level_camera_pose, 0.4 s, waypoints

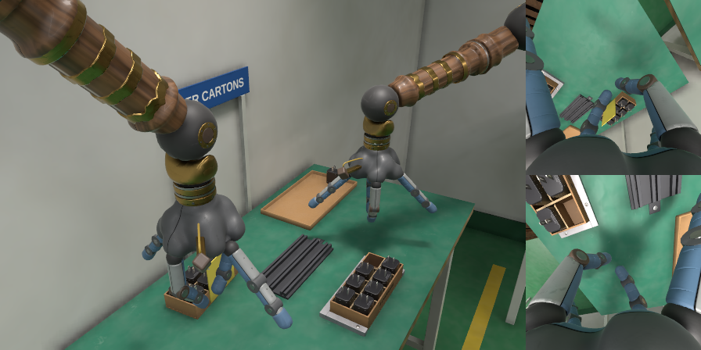R 249 582 932, 0 100 0, 15 0 99, 18, tips 0 -19 179, 146 0 158, 0 19 179, -145 0 159. L -106 483 546, 1 100 1, -59 2 -81, 16, tips 0 18 179, 146 0 158, 0 -17 179, -146 0 157. Camera 682, -2 45 89, 100 4 0
R562645483500600500515500599018t500500500i500500500m500500500r500500500 L473621386501600501441502419016t500500500i500500500m500500500r500500500

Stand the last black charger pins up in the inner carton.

R558645519500600500471500596018m500500499r499500499 L473621386501600501442502419016t500501500i499500500m500499499r501500501
